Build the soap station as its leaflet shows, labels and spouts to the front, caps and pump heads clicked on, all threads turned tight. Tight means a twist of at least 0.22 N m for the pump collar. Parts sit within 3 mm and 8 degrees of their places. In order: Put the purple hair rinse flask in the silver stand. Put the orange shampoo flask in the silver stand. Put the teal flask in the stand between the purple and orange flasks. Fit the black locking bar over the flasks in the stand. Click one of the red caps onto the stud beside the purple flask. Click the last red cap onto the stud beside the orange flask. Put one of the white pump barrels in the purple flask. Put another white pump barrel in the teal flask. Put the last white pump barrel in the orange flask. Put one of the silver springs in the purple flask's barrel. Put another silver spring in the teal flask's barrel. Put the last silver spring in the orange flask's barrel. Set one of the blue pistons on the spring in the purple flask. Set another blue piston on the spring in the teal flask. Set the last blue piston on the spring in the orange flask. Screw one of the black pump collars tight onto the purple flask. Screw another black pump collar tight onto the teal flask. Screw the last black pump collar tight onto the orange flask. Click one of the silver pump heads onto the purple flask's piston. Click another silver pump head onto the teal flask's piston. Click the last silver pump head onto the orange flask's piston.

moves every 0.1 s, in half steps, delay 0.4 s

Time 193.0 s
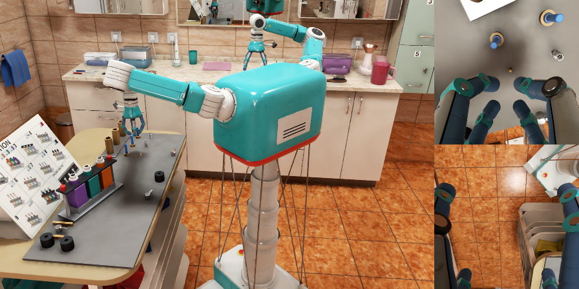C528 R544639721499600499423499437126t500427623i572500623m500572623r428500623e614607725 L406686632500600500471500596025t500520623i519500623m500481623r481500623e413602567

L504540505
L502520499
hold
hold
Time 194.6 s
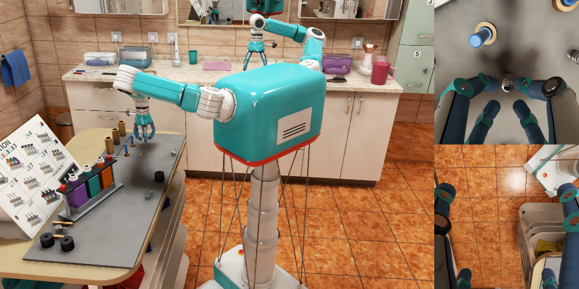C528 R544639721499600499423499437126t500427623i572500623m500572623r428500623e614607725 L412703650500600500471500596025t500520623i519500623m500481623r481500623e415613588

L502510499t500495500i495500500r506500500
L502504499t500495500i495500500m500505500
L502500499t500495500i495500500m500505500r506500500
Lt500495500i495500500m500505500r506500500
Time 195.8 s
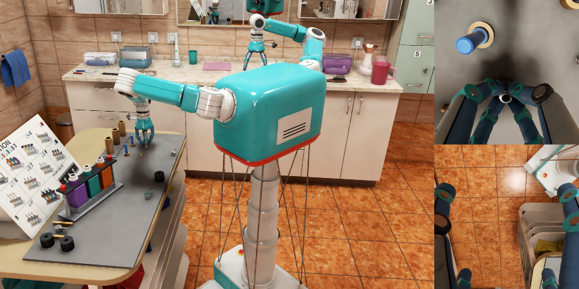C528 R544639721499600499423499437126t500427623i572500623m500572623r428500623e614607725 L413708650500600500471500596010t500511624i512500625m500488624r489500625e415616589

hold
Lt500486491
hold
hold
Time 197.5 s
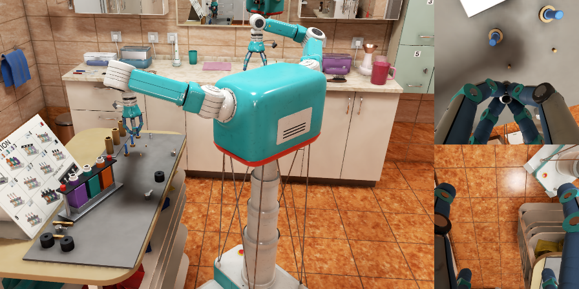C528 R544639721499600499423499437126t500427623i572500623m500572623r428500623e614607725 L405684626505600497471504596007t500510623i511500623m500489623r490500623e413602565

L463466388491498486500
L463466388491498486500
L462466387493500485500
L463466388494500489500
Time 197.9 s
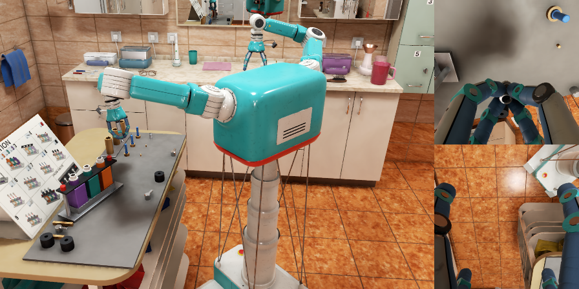C528 R544639721499600499423499437126t500427623i572500623m500572623r428500623e614607725 L397677601516599493472511595007t500510623i511500623m500489623r490500623e416602545

L463466388495500494500
L463468385
L466470389
L469484402
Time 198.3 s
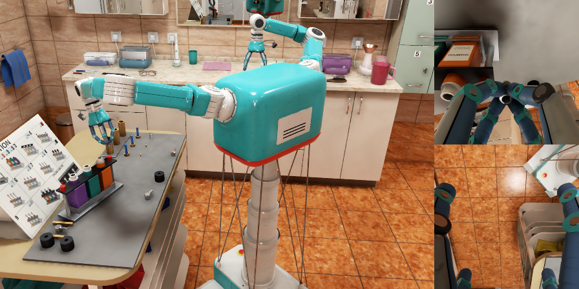C528 R544639721499600499423499437126t500427623i572500623m500572623r428500623e614607725 L389670576526596488473519594007t500510623i511500623m500489623r490500623e420603531

L475502422
L486522455
L495530484
L500520497
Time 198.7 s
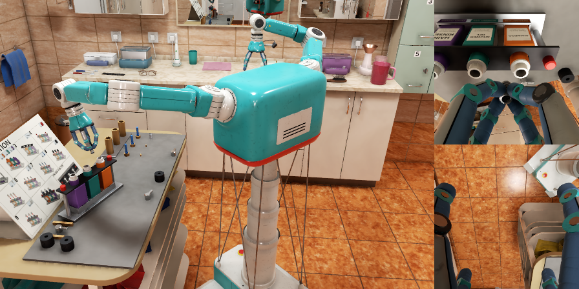C528 R544639721499600499423499437126t500427623i572500623m500572623r428500623e614607725 L381664552528595487473520594007t500510623i511500623m500489623r490500623e426604521

hold
hold
hold
L502500499501500502500
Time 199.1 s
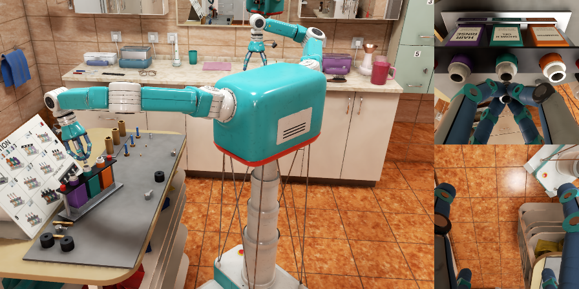C528 R544639721499600499423499437126t500427623i572500623m500572623r428500623e614607725 L378669544528595487474521594007t500510623i511500623m500489623r490500623e427605519

L502504499
L502506499501500502500
L500506500
L497504500
L496500501
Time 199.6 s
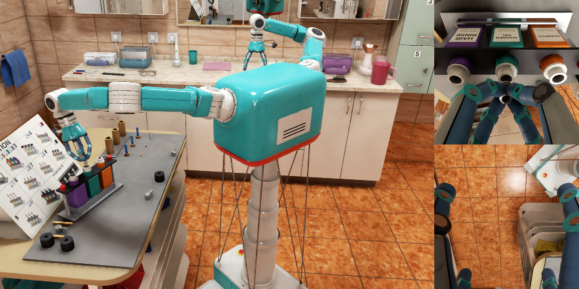C528 R544639721499600499423499437126t500427623i572500623m500572623r428500623e614607725 L378670544527595487474520594007t500510623i511500623m500489623r490500623e427605519

L498500501
L500502500501500502500
L504502499505500509500
L507500496508500516500
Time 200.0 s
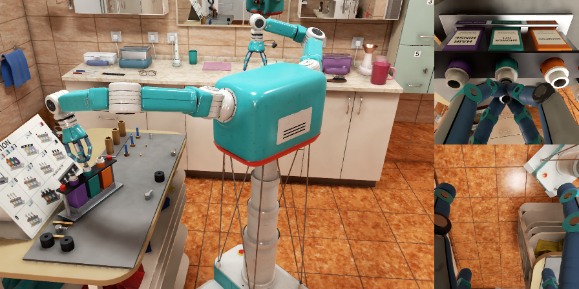C528 R544639721499600499423499437126t500427623i572500623m500572623r428500623e614607725 L378671544527596487473520594007t500510623i511500623m500489623r490500623e427605519

L505498496506500513500
L503498497
hold
hold
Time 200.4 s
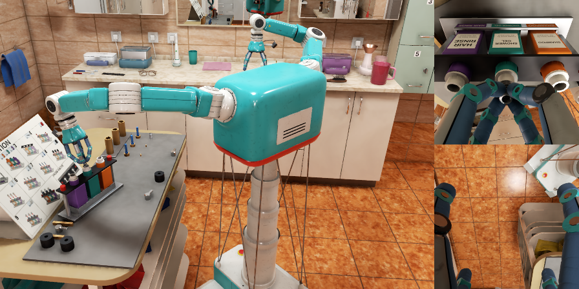C528 R544639721499600499423499437126t500427623i572500623m500572623r428500623e614607725 L378672544524596489473518595007t500510623i511500623m500489623r490500623e428605518

hold
hold
hold
L500498500
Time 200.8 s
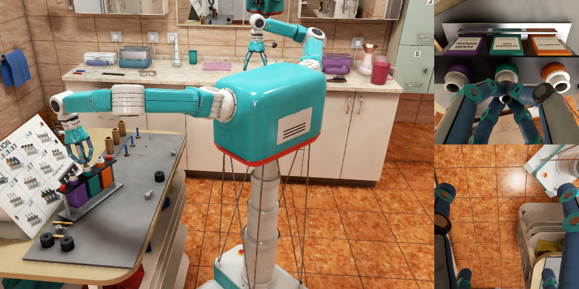C528 R544639721499600499423499437126t500427623i572500623m500572623r428500623e614607725 L378672544518598491472514595007t500510623i511500623m500489623r490500623e430605515

hold
hold
L506502495508500516500
L511504491515500531500t500489493i483501489m500516491r518501489
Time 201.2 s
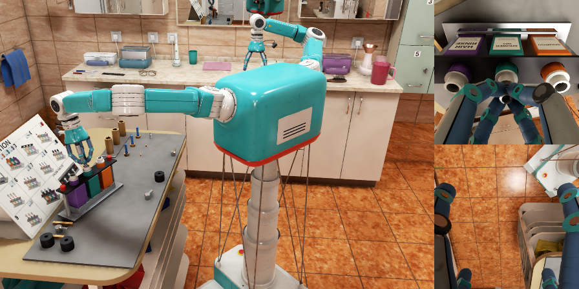C528 R544639721499600499423499437126t500427623i572500623m500572623r428500623e614607725 L379672544518598491472514595007t500510623i511500623m500489623r490500623e430605515

L511498494512500524500t500496498i494500497m500506497r506500497
L506496498505500509500t500501500i501500500m500499500r499500500
Lt500502500i502500500m500498500r498500500
Lt500503500i503500500m500497500r497500500
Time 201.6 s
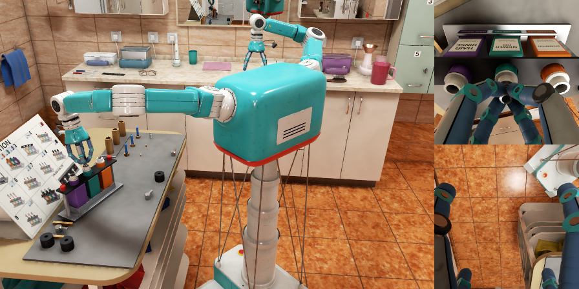C528 R543639722499600499423499437126t500427623i572500623m500572623r428500623e614607725 L379673544514599493471511595007t500510623i511500623m500489623r490500623e432605512

Lt500504500i504500500m500496500r496500500
Lt500506500i506500500m500494500r493500499
Lm500496500
Li503500500m500497500
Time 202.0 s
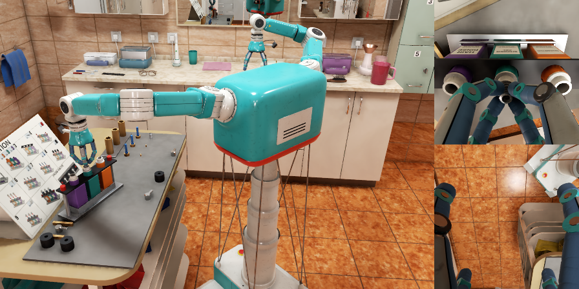C528 R544639721499600499423499437126t500427623i572500623m500572623r428500623e614607725 L380673544503600498471502596011t500512623i513500624m500487623r488500624e438605507

Lr498500500
L502496499
L500482500
L502468506
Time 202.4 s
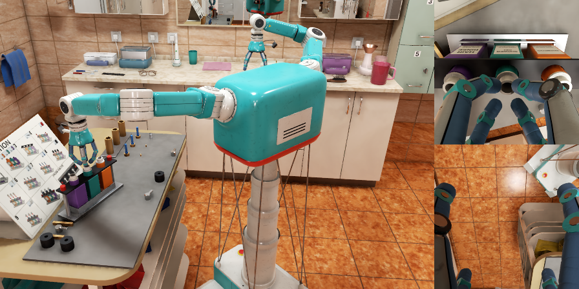C528 R544639721499600499423499437126t500427623i572500623m500572623r428500623e614607725 L380673544503600498471502596021t500517623i518500623m500483623r483500623e438605507

L509468534
L519480564t500501500i501500500m500499500r499500500
L525500591
L531516607
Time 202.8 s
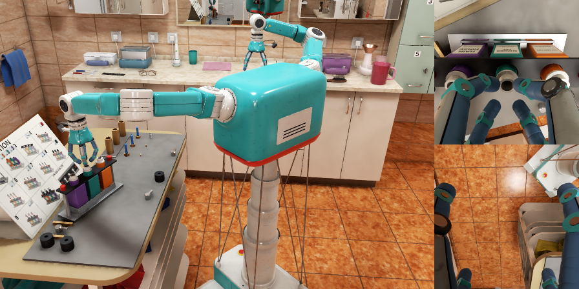C528 R544639721499600499423499437126t500427623i572500623m500572623r428500623e614607725 L380671544503600498471502596024t500519623i519500623m500481623r481500623e438605507

L533524613
L533526613503500500500
L534526614
L533524613501500502500
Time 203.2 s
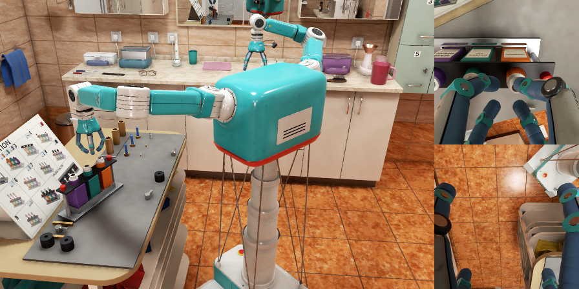C528 R544639721499600499423499437126t500427623i572500623m500572623r428500623e614607725 L384669559503600498471503596025t500519623i519500623m500481623r481500623e435604510

L533524613e458496581
L533524613501500502500
L534524614503500503500
L536526613
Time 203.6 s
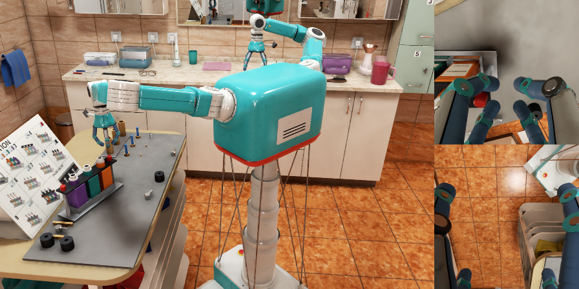C528 R544639721499600499423499437126t500427623i572500623m500572623r428500623e614607725 L391675584503600499471502596025t500519623i520500623m500481623r480500623e425604522

L533524610501500502500
L533524613
L533524613503500503500e492514610
L536524613e500516611
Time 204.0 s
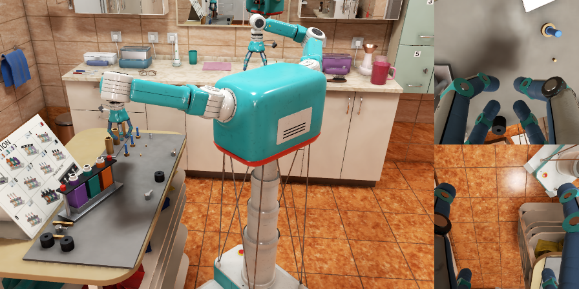C528 R544639721499600499423499437126t500427623i572500623m500572623r428500623e614607725 L398681609501600499471501596026t500519623i520500623m500481623r480500623e416604542

L534522611e509520612
L534524611
L533524613
L533526610
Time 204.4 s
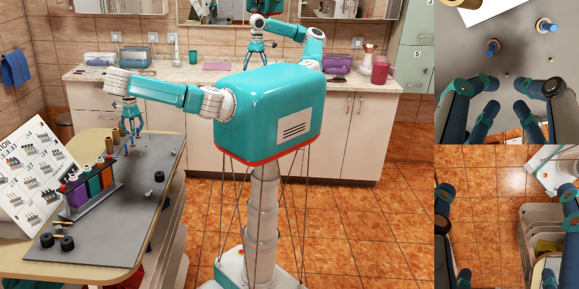C528 R544639721499600499423499437126t500427623i572500623m500572623r428500623e614607725 L404687634500600500471501596026t500519623i520500623m500481623r480500623e412607565

L528532591
L523542569
L512542537
L505534512
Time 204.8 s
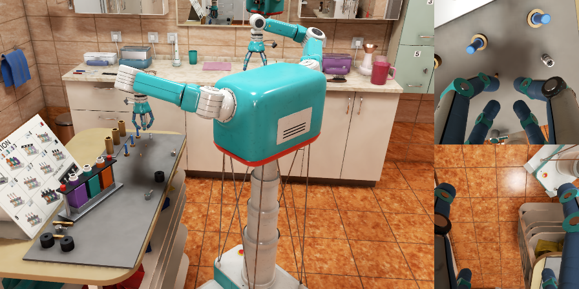C528 R544639721499600499423499437126t500427623i572500623m500572623r428500623e614607725 L411693659500600500470501596026t500519623i520500623m500481623r480500623e415613589

L502518499
hold
L500498497
hold
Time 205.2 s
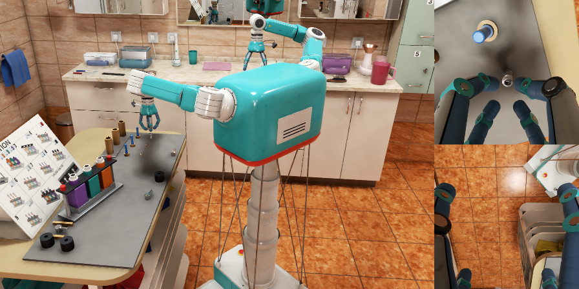C528 R544639722499600499423499437126t500427623i572500623m500572623r428500623e614607725 L415702672500600499470501596026t500519623i520500623m500481623r480500623e422622605

hold
L502506499
L502516499
L500520500
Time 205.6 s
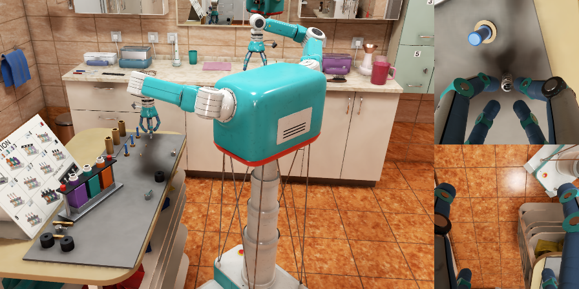C528 R544639721499600499423499437126t500427623i572500623m500572623r428500623e614607725 L415704672500600500470500596026t500519623i520500623m500481623r480500623e422624605

L500518500t500496500i495500500m500504500r504500500
L502510499t500495500i494500500m500505500r505500500
L502502499
Lt500495500i494500500m500505500r505500500
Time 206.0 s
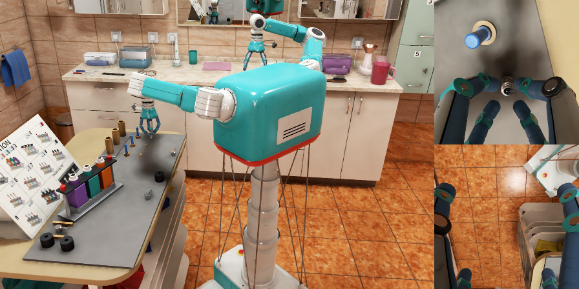C528 R544639721499600499423499437126t500427623i572500623m500572623r428500623e614607725 L415706672500600500470500596026t500519623i520500623m500481623r480500623e422625606

Lt500495500i494500500m500505500r505500500
Lt500495500i494500500m500505500r505500500
Lt500495500i493500499m500505500r505500500
Lt500497498i494500496m500505497r505500497
